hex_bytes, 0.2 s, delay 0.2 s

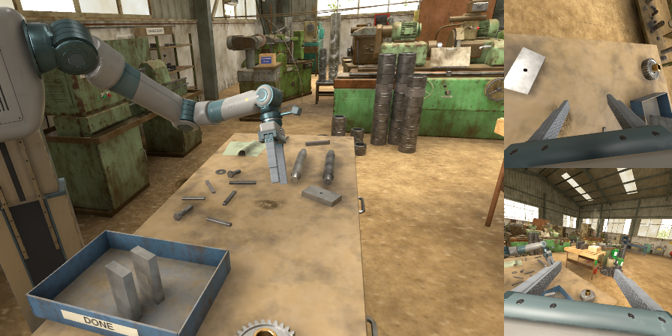R -410 87 233, 89 7 44, 44 2 -90, 128. L 62 424 877, 8 86 -51, -29 -47 -83, 92. Camera 542, -2 40 92, 100 5 0

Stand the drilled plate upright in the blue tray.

8008008008008008000008AF6417E389B8829A1487
